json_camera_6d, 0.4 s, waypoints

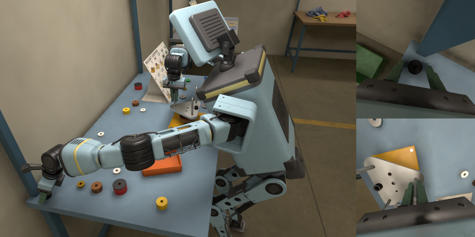R -19 -104 1292, 1 83 56, -98 -10 18, 10. L -512 290 938, -44 75 49, -3 -56 83, 58. Base. Camera 774, -1 -83 -56
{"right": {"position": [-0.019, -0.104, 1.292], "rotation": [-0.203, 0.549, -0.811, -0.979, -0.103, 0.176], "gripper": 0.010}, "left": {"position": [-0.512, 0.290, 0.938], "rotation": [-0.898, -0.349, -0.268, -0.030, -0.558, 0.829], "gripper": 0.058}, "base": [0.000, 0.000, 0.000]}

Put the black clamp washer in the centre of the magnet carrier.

{"right": {"position": [-0.019, -0.106, 1.290], "rotation": [-0.204, 0.548, -0.812, -0.979, -0.090, 0.185], "gripper": 0.000}, "left": {"position": [-0.512, 0.291, 0.938], "rotation": [-0.898, -0.349, -0.267, -0.030, -0.558, 0.830], "gripper": 0.026}, "base": [0.000, 0.000, 0.000]}
